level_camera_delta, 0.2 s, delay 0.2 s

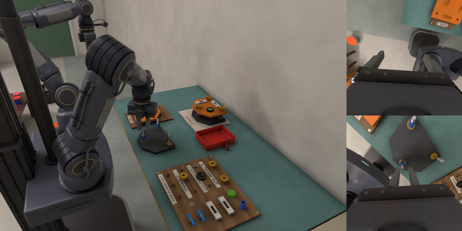R -113 577 798, 0 100 0, 98 0 -21, 25. L -398 387 1140, 0 100 0, 49 0 -87, 110. Base. Camera 663, 1 54 84, 100 -2 0

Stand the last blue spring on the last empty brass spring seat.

R563490442500512500503 L500500500500500500500 B500500500
